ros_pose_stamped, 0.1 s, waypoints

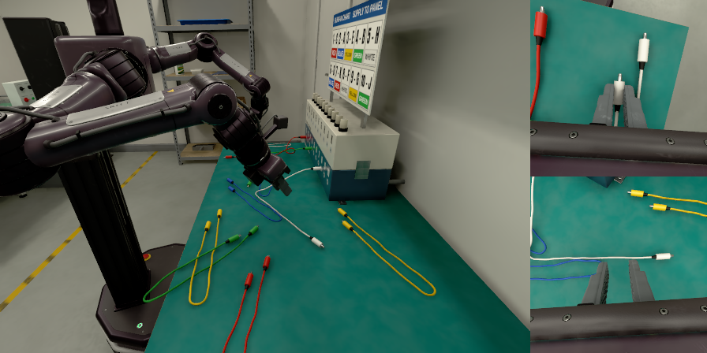R 402 -420 139, 54 18 -82, 31 -95 0, 24. L 476 217 28, -39 7 -92, 19 98 0, 11. Base. Camera 189 -916 449, 29 84 -46, 94 -34 -2
right_pose: {position: {x: 0.4022, y: -0.4201, z: 0.1391}, orientation: {x: -0.942, y: -0.149, z: -0.296, w: 0.047}}
right_gripper: {position: 0.0243}
left_pose: {position: {x: 0.4758, y: 0.2170, z: 0.0281}, orientation: {x: -0.095, y: -0.975, z: -0.018, w: 0.200}}
left_gripper: {position: 0.0110}
base: {forward: 0.0000, left: 0.0000, turn_left: 0.000}

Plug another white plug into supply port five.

right_pose: {position: {x: 0.4019, y: -0.4196, z: 0.1392}, orientation: {x: -0.941, y: -0.156, z: -0.295, w: 0.046}}
left_pose: {position: {x: 0.4873, y: 0.2017, z: 0.0771}, orientation: {x: 0.003, y: -0.980, z: 0.001, w: 0.200}}
left_gripper: {position: 0.0001}
base: {forward: -0.0002, left: 0.0000, turn_left: 0.000}
